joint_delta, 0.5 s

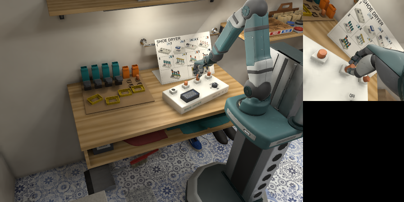R joints 89 18 136 -14 -3, 79 -453 917, -3 -5 -100, 5 -100 5, 14, tips 15 33 124, 23 60 125, 6 64 125. Torso joints 628. Base. Camera 848 669 1751, -29 -73 -62, -93 37 1

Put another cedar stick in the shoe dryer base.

R500518500481500487t500509498i500499500m501494498 B500500500
